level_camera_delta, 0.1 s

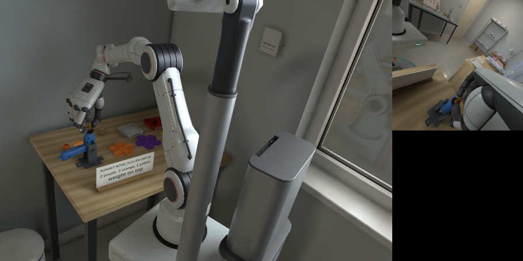R -306 703 1095, 0 100 -1, -40 -1 -91, 10, tips 24 45 155, 25 90 157, 9 61 105, -14 57 94, -30 56 85. Base. Camera 859, 8 50 86, 99 -16 0

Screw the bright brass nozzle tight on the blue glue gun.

R500501501500501499495t500504500i501495500m500500500r500500500l500500500 B500500500
